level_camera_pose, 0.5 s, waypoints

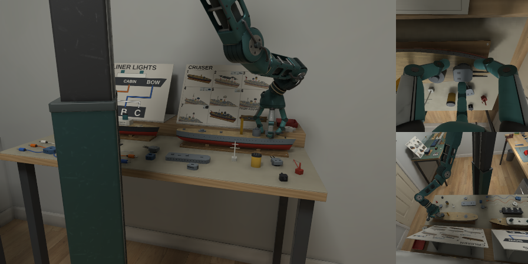R 280 241 936, 0 100 -1, 71 -1 -70, 53, tips 0 -35 152, 30 17 152, -30 18 152. Base. Camera 322, 1 26 97, 100 -2 0
R570560484500600499571499430053t500500500i500500500m500500500 B500500500

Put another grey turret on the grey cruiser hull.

R567549485508599507571500429055t500499500i501501500m499501500
